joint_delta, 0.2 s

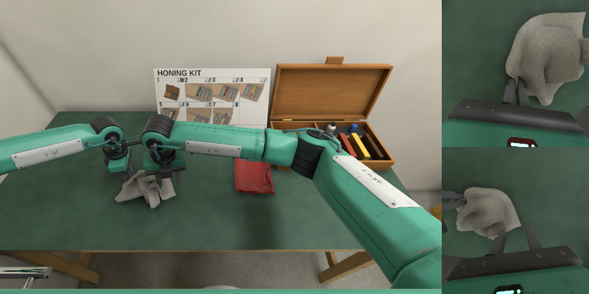R joints 68 -2 -84 86 -111 91 72, 485 166 872, -2 7 -100, 24 -97 -8, 42. L joints 72 57 -93 102 -99 76 -32, 533 318 816, -9 -3 -100, -98 -19 9, 7. Torso joints 645. Base. Head 0 48. Camera 133 2 1433, 66 0 -75, 0 -100 0

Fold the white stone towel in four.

R489493478481489481451500 L498499499499498498501501 B500500500
